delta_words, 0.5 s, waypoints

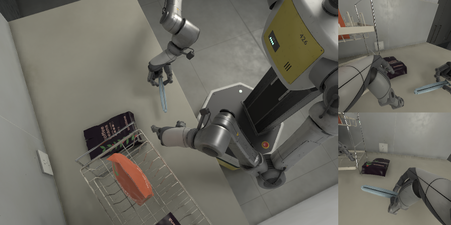R 9 982 483, 7 88 -47, -99 0 -15, 6, tips 17 34 122, 19 64 124, 7 48 70, -11 45 62. L 31 924 296, -14 82 56, 97 0 23, 51, tips 11 -4 134, 16 -97 136, 7 -47 80, -11 -43 71. Camera 1047, 4 94 35, 100 -4 0

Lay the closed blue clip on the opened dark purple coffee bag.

R left 57 up 12 near 59 close 6t500505499i501496498m500500500r500500500 L down 1 away 1t500500500i500500500m500499499r500500500
